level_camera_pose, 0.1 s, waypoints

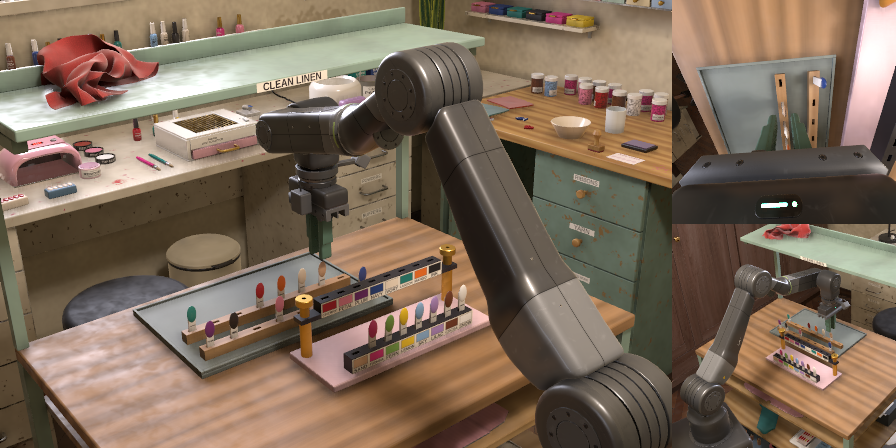R -45 609 1325, 0 100 0, 59 0 -81, 19. Base. Camera 706, -1 39 92, 100 3 0
R489652581500600500559500419019 B500500500

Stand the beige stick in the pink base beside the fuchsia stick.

R489654582500600501559501419019 B500501500
